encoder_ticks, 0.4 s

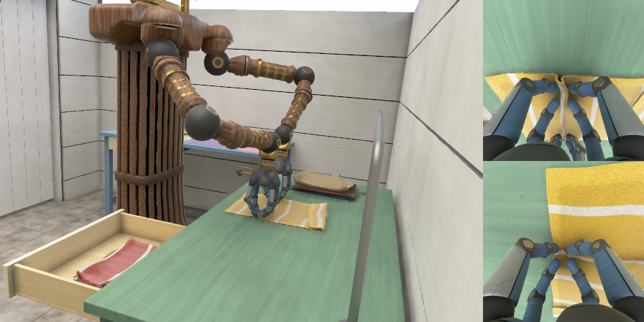R joints 44 66 -116 116 55 -89 33, 501 -149 820, 1 -17 -99, 68 73 -12, 29, tips 0 -26 177, 23 -1 176, -1 22 176, -22 0 176. L joints 32 89 -133 118 63 -44 -36, 491 74 821, 1 -17 -98, 68 72 -12, 31, tips 0 26 177, 25 -1 176, 0 -25 177, -26 0 176. Torso joints 417. Base. Camera 928 -1515 1343, -35 91 -22, 93 37 7
2546,2798,732,3365,2669,1031,2427,29,0,-26,177,23,-1,176,-1,22,176,-22,0,176,2407,3058,539,3392,2767,1545,1633,31,0,26,177,25,-1,176,0,-25,177,-26,0,176,417,0,0,2048

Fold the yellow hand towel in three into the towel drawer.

2544,2797,733,3364,2669,1030,2429,26,0,-25,177,22,0,176,0,22,176,-21,0,176,2409,3058,537,3391,2767,1548,1630,28,0,25,178,24,0,177,0,-23,177,-23,0,177,417,0,0,2048
